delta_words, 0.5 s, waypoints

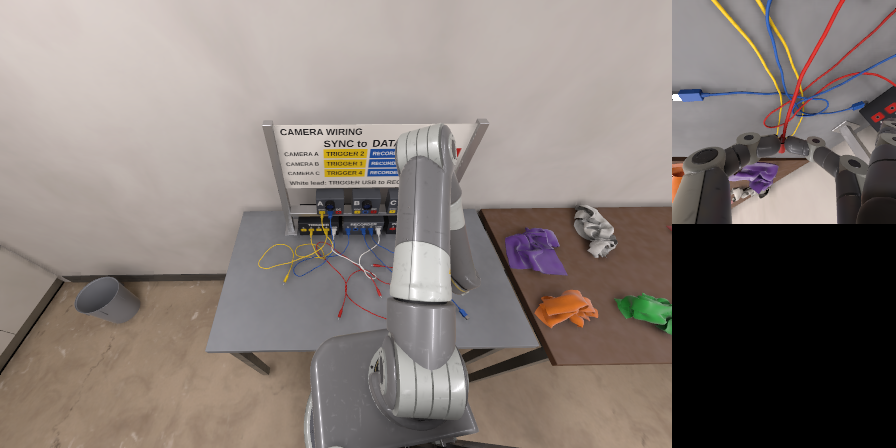R 437 885 448, 31 84 44, -51 -24 83, 4, tips 0 -16 158, 30 122 159, 0 11 161, -30 126 156. Base. Camera 988, 0 79 62, 100 0 0

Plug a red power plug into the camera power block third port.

R left 42 down 17 away 91 tipaway 2 ccw 37 tipleft 3 close 4t500509494i500500500m500483489r500500500 B500500500
